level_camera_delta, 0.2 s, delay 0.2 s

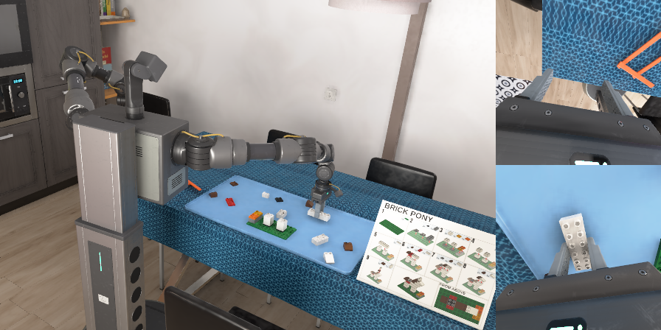R 380 993 1734, 0 100 0, -55 0 -84, 30. L -526 838 2054, 0 100 0, 83 0 -55, 85. Base. Camera 1025, 3 41 91, 100 -7 0

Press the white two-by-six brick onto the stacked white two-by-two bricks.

R423442460500500500490 L500500499 B500500500
